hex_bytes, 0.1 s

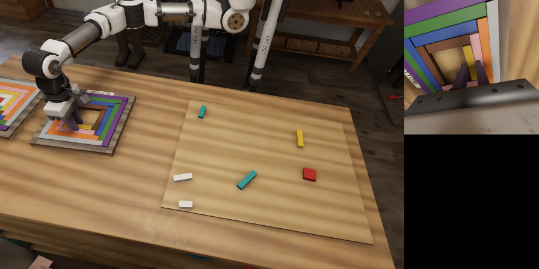R -363 603 492, 1 100 0, -11 0 -99, 21. Base. Camera 641, 5 79 61, 100 -6 0

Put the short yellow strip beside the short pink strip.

8217FB79A80080081DD02800800800
